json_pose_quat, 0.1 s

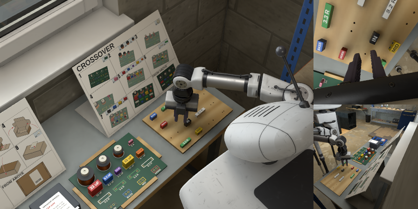R 627 -156 841, 1 0 -100, -71 -70 0, 21. Base. Camera -130 546 2180, 50 -39 -77, -61 -79 0
{"arm": {"position": [0.627, -0.156, 0.841], "rotation": [0.001, 0.922, -0.388, 0.004], "gripper": 0.021}, "base": [0.000, 0.000, 0.000]}

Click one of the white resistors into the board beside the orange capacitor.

{"arm": {"position": [0.631, -0.210, 0.840], "rotation": [0.001, 0.839, -0.544, 0.003]}}
